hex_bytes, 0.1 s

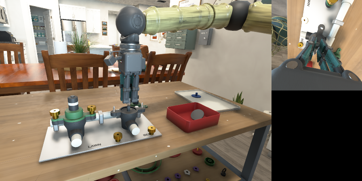R -17 180 487, 0 100 0, -37 0 93, 14. Camera 1105, 1 31 95, 100 -4 0

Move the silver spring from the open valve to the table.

88D7BA7EF8187F97C7E66
